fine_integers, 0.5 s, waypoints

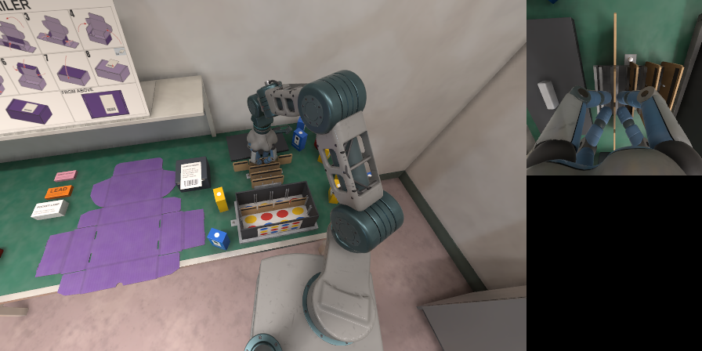R 550 237 67, -1 0 -100, -89 46 1, 20, tips 0 -20 157, 19 0 158, 0 19 157, -19 0 157. Base. Head 6 56. Camera 11 171 744, 56 6 -83, 11 -99 0
55036,23704,6690,16303,-26798,-62,2012,0,-1967,15716,1938,0,15774,0,1945,15721,-1927,0,15735,0,0,0,1134,9763

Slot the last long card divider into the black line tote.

55014,23601,6165,16307,-26819,-57,1175,0,-1567,15716,1338,0,15774,0,1545,15721,-1427,0,15735,0,1,0,1134,9763
